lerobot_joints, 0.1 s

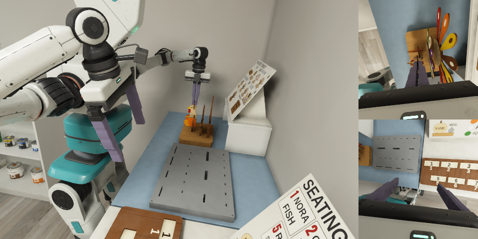R joints 133 83 -92 125 -57 102 -129, 314 -295 280, 17 25 -95, 3 -97 -25, 128. L joints 120 76 -104 113 -77 102 -49, 374 375 176, -2 0 -100, 100 6 -2, 3. Torso joints 381. Base. Camera 528 -724 531, -19 90 -39, 97 24 7
{"right_j1.pos": 133.3, "right_j2.pos": 82.9, "right_j3.pos": -91.9, "right_j4.pos": 125.0, "right_j5.pos": -57.3, "right_j6.pos": 101.6, "right_j7.pos": -129.3, "right_grip.pos": 100, "left_j1.pos": 119.8, "left_j2.pos": 76.4, "left_j3.pos": -104.1, "left_j4.pos": 113.3, "left_j5.pos": -77.0, "left_j6.pos": 101.6, "left_j7.pos": -49.3, "left_grip.pos": 3, "t1.pos": 381.2, "forward.pos": 0.0, "left.pos": 0.0, "turn_left.pos": 0.0}

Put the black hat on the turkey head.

{"right_j1.pos": 133.3, "right_j2.pos": 82.9, "right_j3.pos": -91.9, "right_j4.pos": 124.9, "right_j5.pos": -57.3, "right_j6.pos": 101.5, "right_j7.pos": -129.3, "right_grip.pos": 100, "left_j1.pos": 120.1, "left_j2.pos": 77.7, "left_j3.pos": -103.7, "left_j4.pos": 115.3, "left_j5.pos": -77.2, "left_j6.pos": 101.6, "left_j7.pos": -48.4, "left_grip.pos": 0, "t1.pos": 381.1, "forward.pos": 0.1, "left.pos": -0.1, "turn_left.pos": 0.0}
